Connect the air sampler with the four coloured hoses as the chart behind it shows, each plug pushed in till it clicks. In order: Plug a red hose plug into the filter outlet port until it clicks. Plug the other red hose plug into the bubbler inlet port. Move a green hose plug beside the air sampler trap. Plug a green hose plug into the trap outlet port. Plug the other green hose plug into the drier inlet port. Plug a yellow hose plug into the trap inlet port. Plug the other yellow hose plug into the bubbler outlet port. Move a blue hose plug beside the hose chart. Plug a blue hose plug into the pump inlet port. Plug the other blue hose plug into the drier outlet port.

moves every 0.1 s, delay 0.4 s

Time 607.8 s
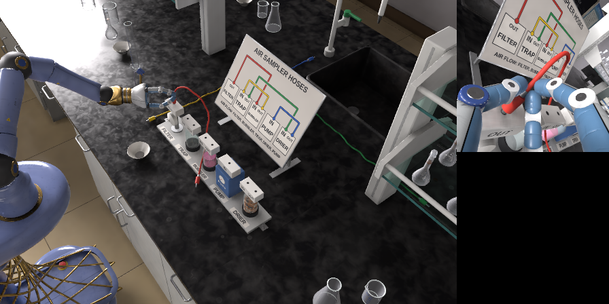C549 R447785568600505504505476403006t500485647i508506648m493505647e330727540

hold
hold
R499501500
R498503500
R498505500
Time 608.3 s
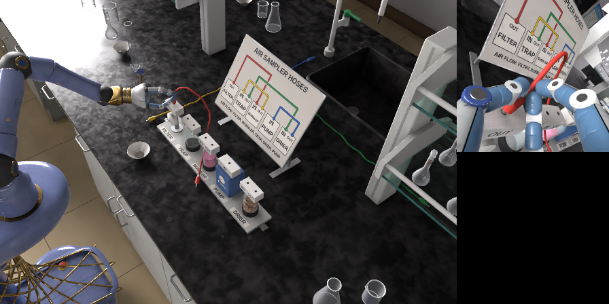C549 R447785568600505504505476403006t500487647i508508648m493505646e330727540

R499507500
R499508500
R500510500t500499503m499498501
R500511501t500497504m496497502
R500512501t500496505m493495503
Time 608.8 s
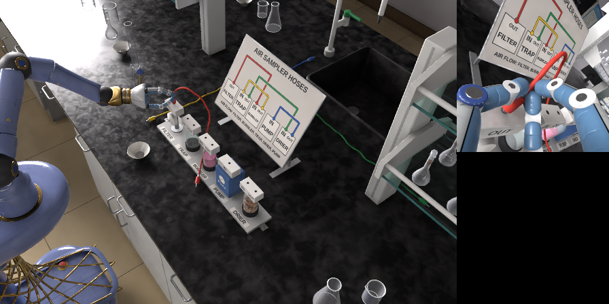C549 R447785568600505504505476403005t500487645i508507648m493505646e329727540

R500512500t500496504m490494503
R500512500m487492503
R501510500t500498500m484492502
hold
hold
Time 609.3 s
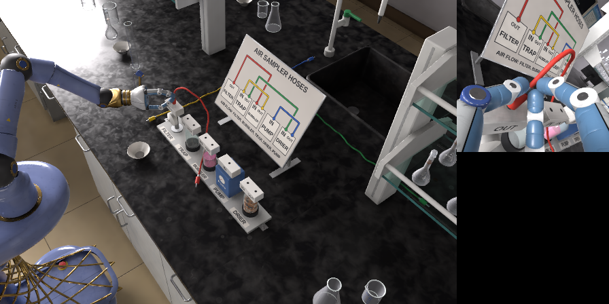C549 R446787568600504504505477403006t500487647i510507649m497506646e330729541

hold
hold
R502506501
R502502500
R502500500
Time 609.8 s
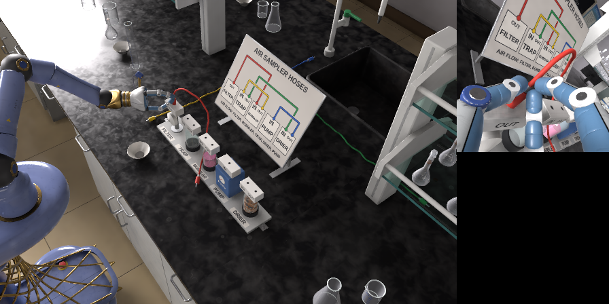C549 R446788567600503504505477403006t500485648i510506648m495504646e329730541

R502498500t500504497m498500501
R502498500t500507495m498502502
Rt500509492m499503502
Rt500510492
Rt500509494m501500500
Rt500505500m501499499
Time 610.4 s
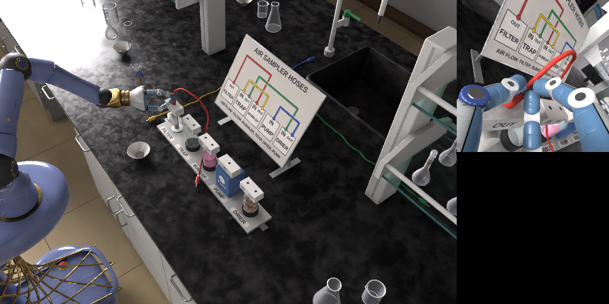C549 R446787567600505504505476403006t500483649i508505647m493503646e329728540

Rt500491500m501498499
Rt500489497
Rt500489496
Rt500484499
Rt500484504
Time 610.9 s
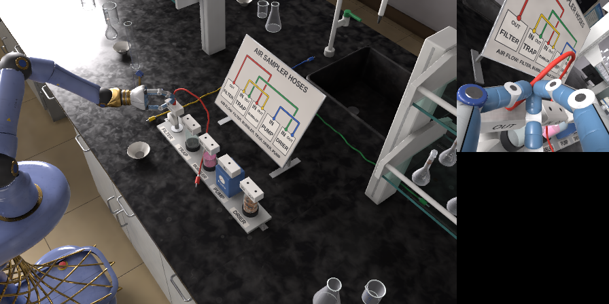C549 R446787567600505504505476403003t500490643i506506647m492506648e329727540

Rt500487506
hold
Rt500498503
hold
hold
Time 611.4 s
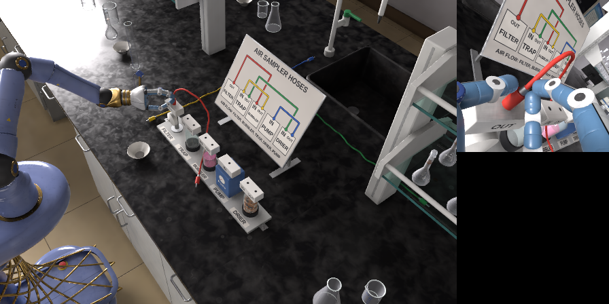C549 R446787567600505504505476403014t500471641i507504647m492504647e329727540

hold
R490499500
R478497499
R465494497497499503500
R459493492494498507500
R475497473490497512500
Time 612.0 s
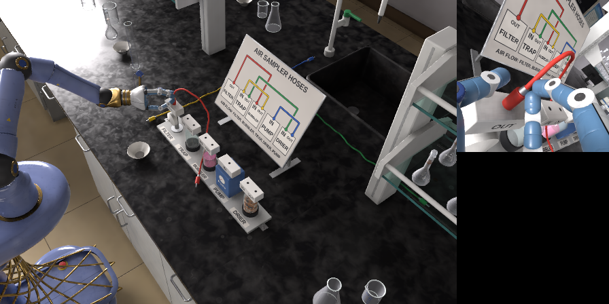C549 R446787567600505504505476403019t500465647i507504647m492504647e329727540

R497504455486495516500
R516509447484493519500
R524511447484491520500
R527512448483489521500
R528512450483488521500
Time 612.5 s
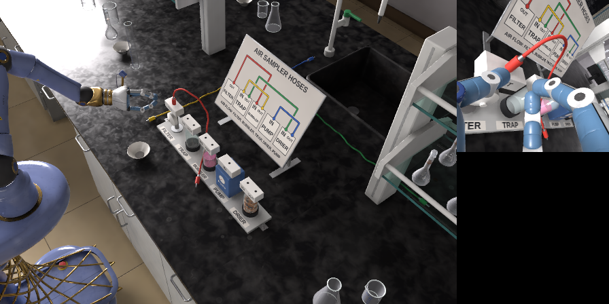C549 R430785560598519508514466407019t500465647i507504647m492504647e320714532

R529512452484486521500
R529512454486485521500
R527511459488486518500
R524511465491487515500
R523512468492487514500
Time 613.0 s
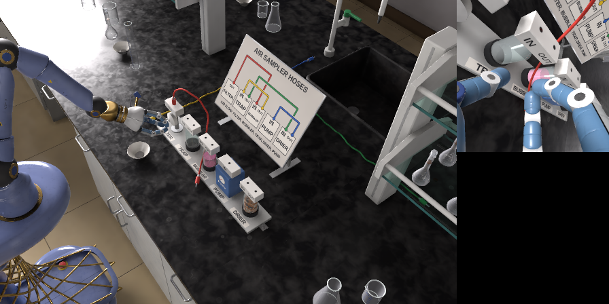C549 R443792532582556514546451426019t500465647i507504647m492504647e339696513

R525514469493488513500
R526518471494488512500
R527523474495488511500
R528529477497490510500
R525531483498493508500
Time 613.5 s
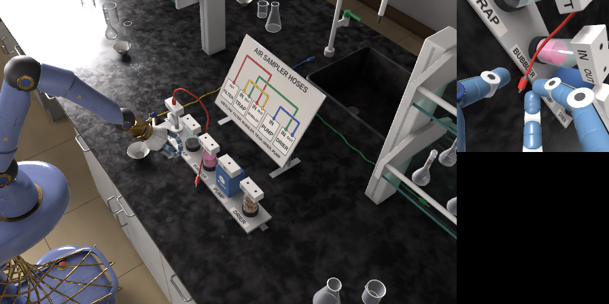C549 R456800511557580517576456452019t500465647i507504647m492504647e364691486

R518526492499496504500
R510518499500498501500
hold
hold
hold
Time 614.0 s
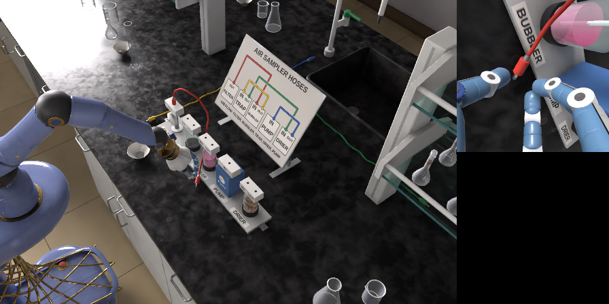C549 R469814500539590519590468469019t500465647i507504647m492504647e386703466

R500500500
R501503501
R502509503499502500500
R504513505
R504514505499502500500
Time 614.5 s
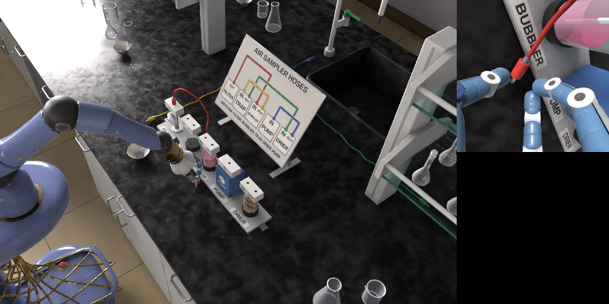C549 R471817500538590520590468470019t500465647i507504647m492504647e390707465

R504513503
R504511503
R503508502
hold
hold
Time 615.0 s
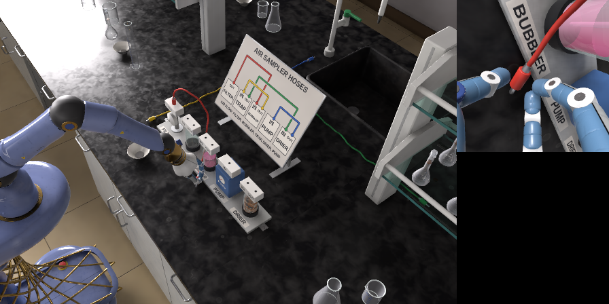C549 R472822501539590518589468468019t500465647i507504647m492504647e392710469

hold
Rt500518500
Rt500515502
Rt500516501
Rt500517498m501500499
Rt500520496m502499498
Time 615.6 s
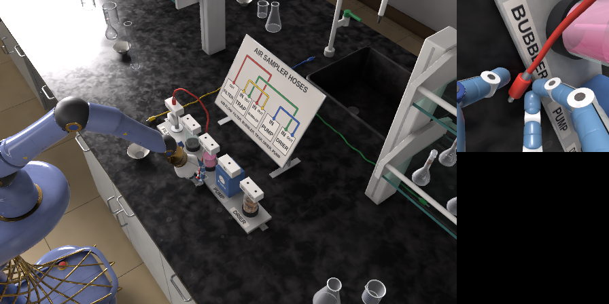C549 R474826502539590517589468468019t500465647i507504647m492504647e394713470

Rt500522494i499497499m503497497
Rt500525490i499492498m503492496
Rt500527485i498487496m504486495
Rt500527483i498481494m504480494
hold
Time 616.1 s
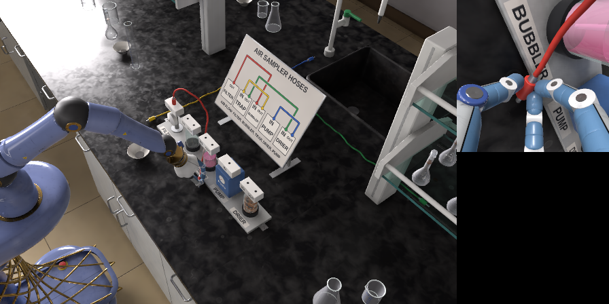C549 R473825502539590517589468468010t500482649i507508647m492508648e394713470

hold
Rt500495500i501494499m499494499
Rt500487498i499488497m501487497
Rt500489496i498483495m501483495
Rt500489496i497483495m502483494
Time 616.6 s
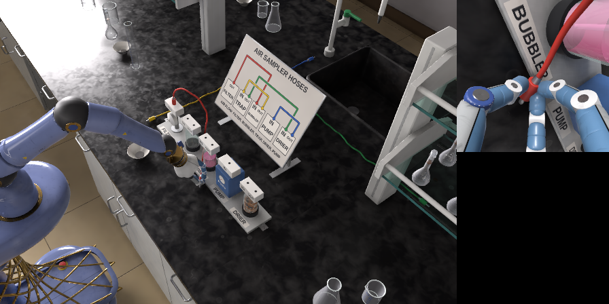C549 R474825502539590517589468468010t500487649i507510648m493510648e394713470

Rt500489495m502489495
Rt500487495i497497498m503498498
Rt500483497i497509502m504509502
Rt500487501i498516503m502512503
Rt500501504i500511502m500509502
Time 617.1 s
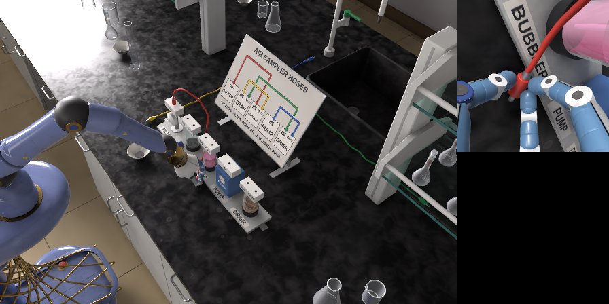C549 R474826502539590517589468468013t500472647i508499645m492499646e394713470

Rt500511504i500504500
Rt500512505m500501500
Rt500513504i500499500
R500499499t500515503i500499500
R497491498t500512500m501500500
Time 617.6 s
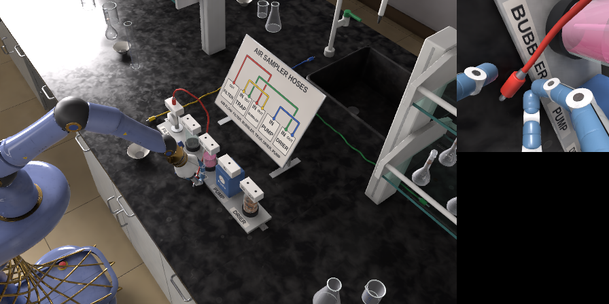C549 R474825502539590517589468468026t500453644i506505647m493503647e394713470

R494482497t500501498
R492479496t500491498
R493481497t500489498
R495489498
R498496499
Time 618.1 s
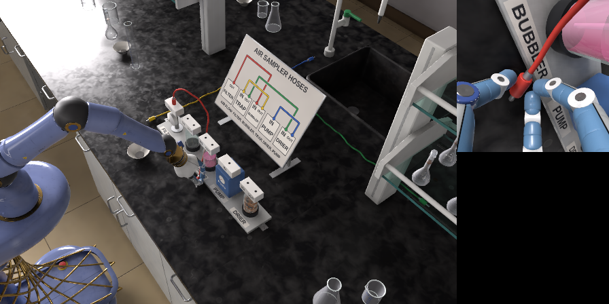C549 R473825502539591517589468468014t500472650i507505647m492504647e393711470

hold
hold
R503507500501500500500
R506514501
R507517501
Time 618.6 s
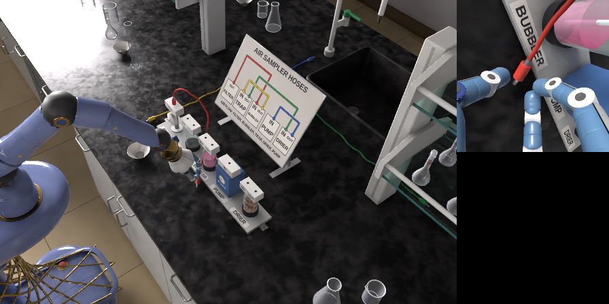C549 R470817500539590517589468468019t500464647i508504647m493504647e389706468

R506515502500499500500
R505513502
R505510501
R502505501
hold
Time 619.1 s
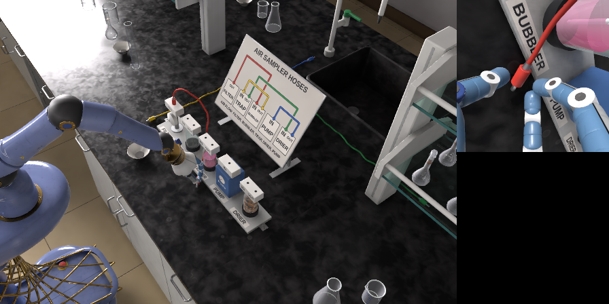C549 R472821501539590518589468468019t500464647i508504647m493504647e392710468

R500500500
hold
Rt500510500
Rt500515502
hold
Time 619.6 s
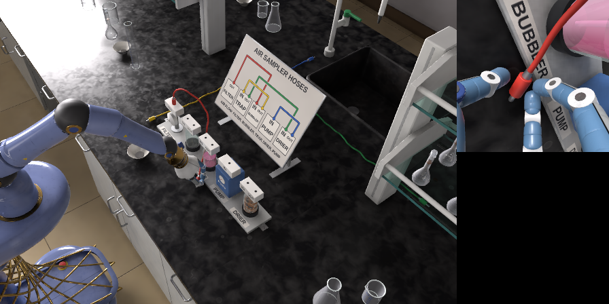C549 R474826501539590519589468468019t500465647i508504647m493504647e394713469

hold
hold
Ri499499499
Ri498498499m501499499
Ri498497499m502498499
hold
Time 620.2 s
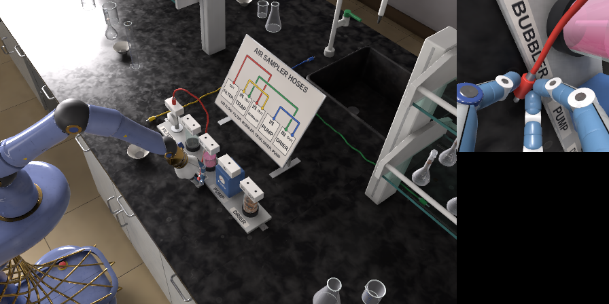C549 R474826501539590519589468468011t500477649i507505647m493505647e394713469

Ri498497498m503497498
hold
hold
R500499500
hold
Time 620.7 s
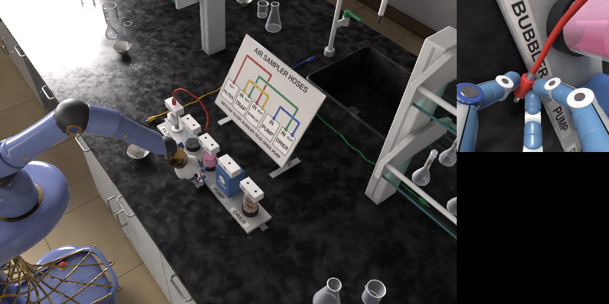C549 R474826501539590519589468468011t500477649i507504647m493504647e394713469

R500499500
Ri500501500m500501500
Ri499501501
Ri499501501
Rt500514496m500499500
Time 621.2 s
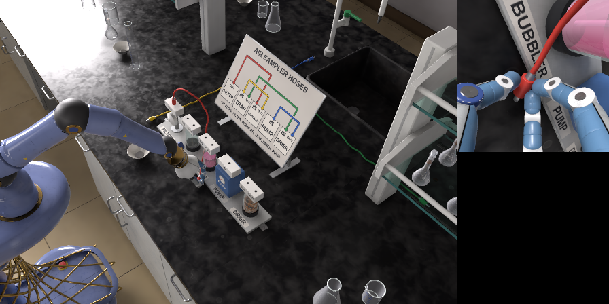C549 R474826501539590519589468468010t500476650i507504646m493504646e394713469

Rt500524493i498498500
Rt500525491i498496498m501497500
Rt500526488i498491496m502493498
Rt500527485i498484494m502487497
Rt500527483i498480493m503480494
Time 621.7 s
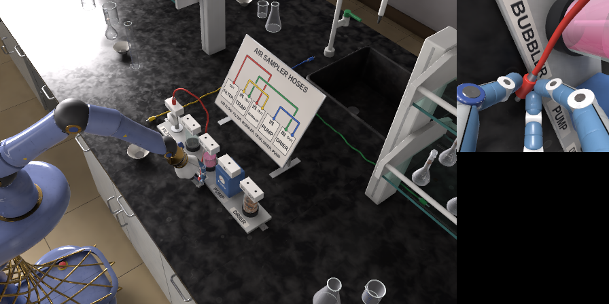C549 R474825501539590519589468468010t500479649i507506648m493505647e394713469

hold
hold
Rt500500498i498487497m500488497
Rt500500497i497481494m501482494
Rt500502495i495478492m502480492
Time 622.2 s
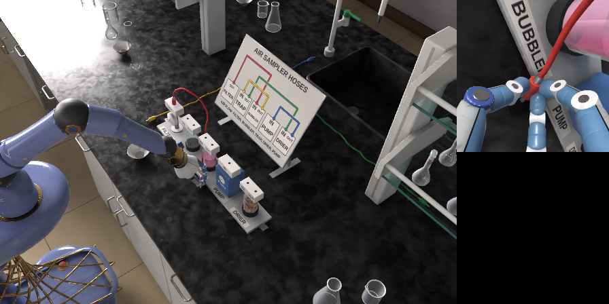C549 R474825501539590519589468468010t500488648i508511648m493511648e394713469

Rt500510493i494479490m503480491
R500500500t500521490i494482491m503482492
Rt500527489i494487492m504485493
hold
hold
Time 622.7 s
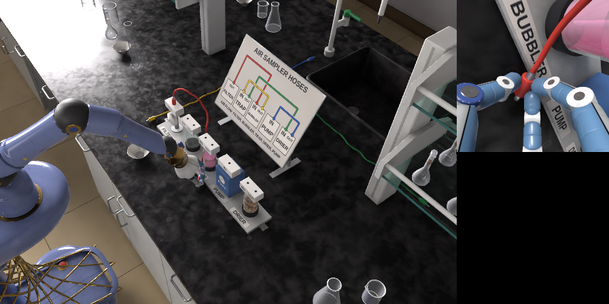C549 R474825501539590519589468468010t500477649i508501646m492502646e394713469

Ri499505501m502503502
Ri499507501m503505502
Rt500495499i499506501m504504502
Rt500483500i499497499m504496498
Rt500482501i497487497m504487496
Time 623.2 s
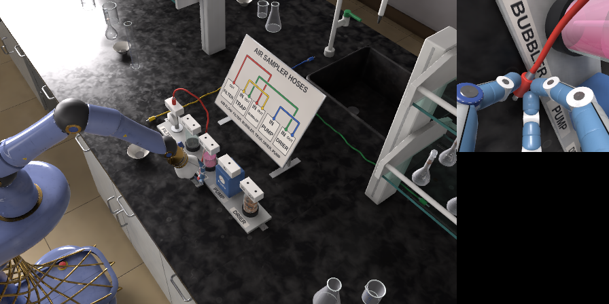C549 R474825501539590518589468468009t500478649i507502646m492503646e394713469

Rt500480500i498490497m501490496
Rt500488501i499496499m500496498
Rt500495501m499502500
Rt500502500i499502500
Rt500504500
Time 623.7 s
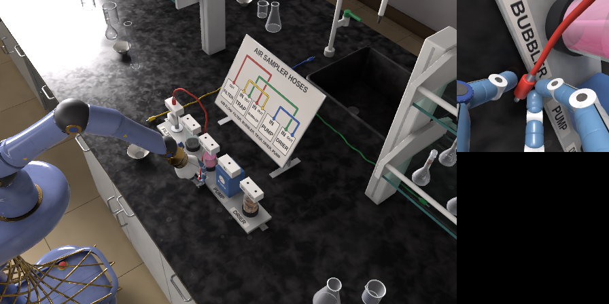C549 R474825501539590519589468468015t500473646i508507648m494506648e394713469

hold
hold
hold
R500501500501499501500
R501502500502498502500
R501503499502498503500
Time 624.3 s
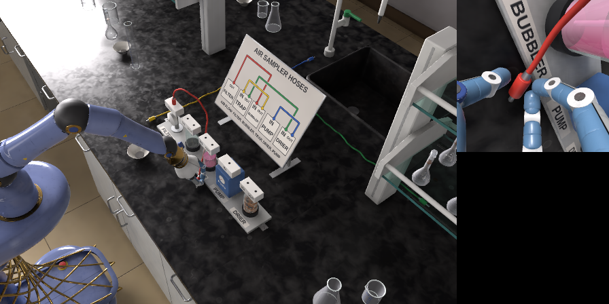C549 R474825501539590519589468468018t500466647i507504647m493503647e394713469

R500503499501498503500
R500502499501498502500t500500499
hold
hold
Rt500498500
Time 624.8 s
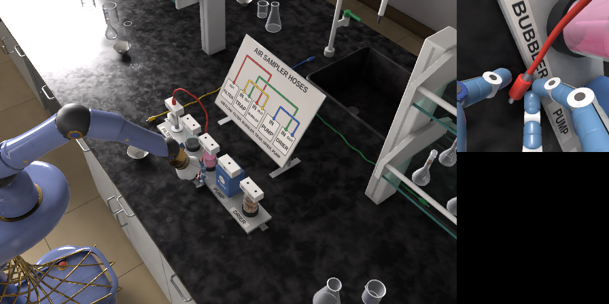C549 R474826501535591521591472470017t500467647i507504647m493503647e396715466

Rt500508501
Rt500512504
hold
hold
Rm501499499
hold
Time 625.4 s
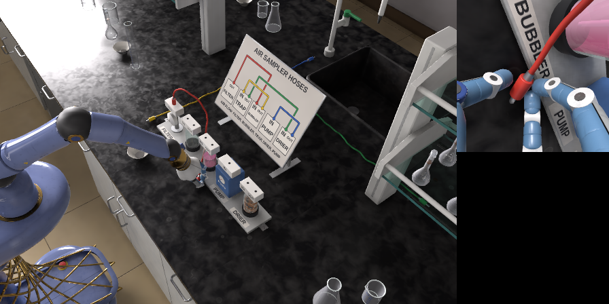C549 R474827501534591523592473471015t500470646i507504647m493503647e396716464

Rt500503499i499497499m502497498
Ri499496499m502496497
Ri498495498m503495497
Ri498495498m503494497
hold
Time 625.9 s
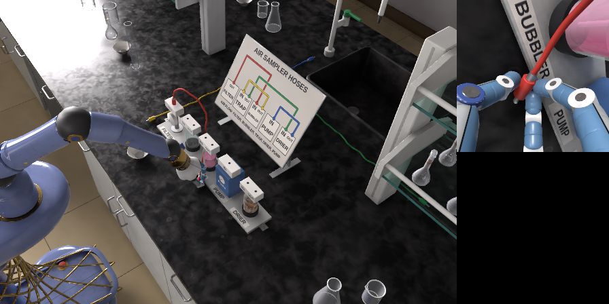C549 R474826501534591523592473471011t500477650i507505647m493505647e396715463

hold
R500500500
hold
R500499500
hold
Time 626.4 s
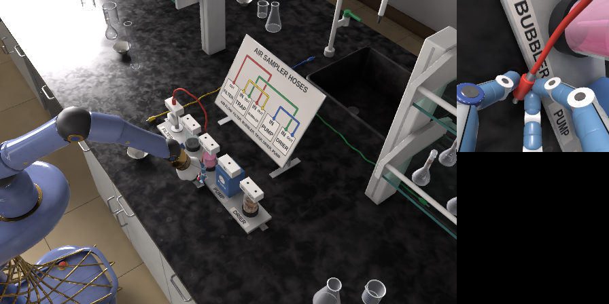C549 R474826501534591523592473471010t500476650i507504647m493504646e396715463

hold
Rt500516495i499502500m500502501
Rt500527490i499503501m500503503
Rt500529487i499503500m500503502
Rt500530484i498497499m500497501
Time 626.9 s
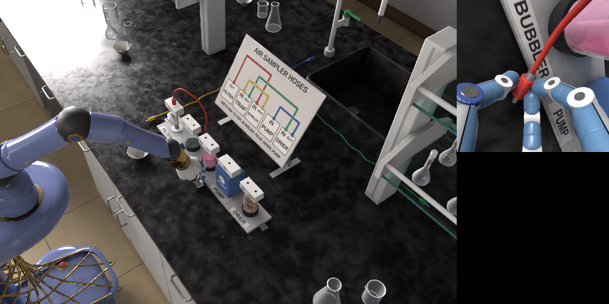C549 R474826501534591523592473471011t500475650i507503646m493503646e396715463

Rt500530481i498488496m501487497
Rt500527482i496478493m502479494
hold
hold
Rt500496501
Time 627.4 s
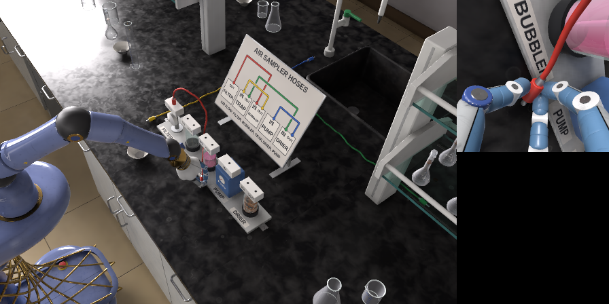C549 R474826501534591523592473471013t500490646i508515649m493515649e396715464

Rt500495502
Rt500496501
Rt500510497
Rt500523491m501491497
Rt500532485
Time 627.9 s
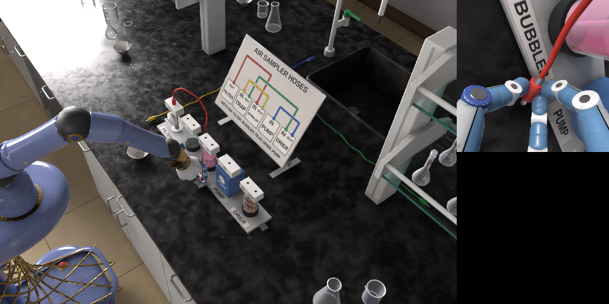C549 R474826501534591523592473471012t500488647i509513649m493513649e396715464

hold
Rt500514495
R500499500t500521491
R500496500t500528486
R500493500t500533482m502487495
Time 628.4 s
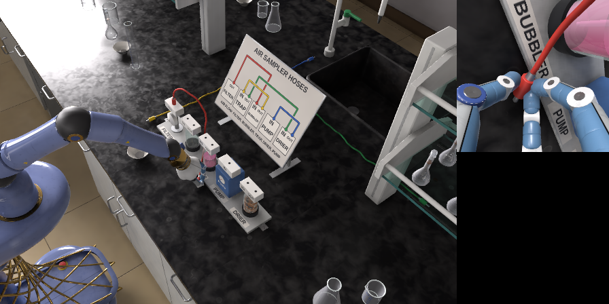C549 R474826501534591523592473471009t500478650i507503646m493503647e396715464

R500491500t500533480m502486494
R493490500500501498500t500533480
R484488500500502495500
R471484502501505490500
R460479505502509484500
